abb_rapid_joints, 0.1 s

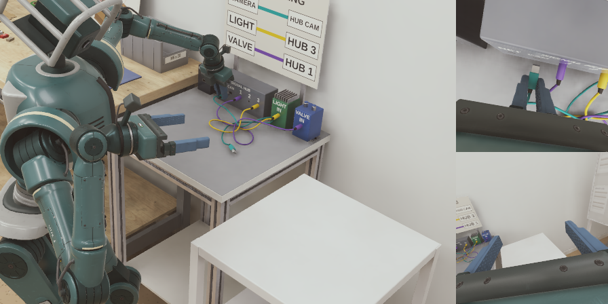R joints 36 44 31 141 -100 86 11, 376 -271 427, 86 50 -7, 50 -86 8, 110. L joints 28 94 -43 87 79 -61 51, 393 642 56, 23 26 -94, 77 -64 1, 14. Torso joints 401. Base. Camera 489 -1444 1100, -3 85 -52, 100 7 6
T_ROB_R: MoveAbsJ [35.9,43.8,31.2,141.0,-100.1,86.5,11.4], vmax, fine, tool0;
T_ROB_R: g_MoveTo 110.0;
T_ROB_L: MoveAbsJ [27.8,93.8,-43.3,87.1,78.8,-60.7,50.7], vmax, fine, tool0;
T_ROB_L: g_MoveTo 14.0;
Set_torso [401.0];
Set_base [0.0,0.0,0.0];

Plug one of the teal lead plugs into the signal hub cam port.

T_ROB_L: MoveAbsJ [28.2,92.6,-42.6,85.3,78.4,-61.5,49.3], vmax, fine, tool0;
T_ROB_L: g_MoveTo 0.5;
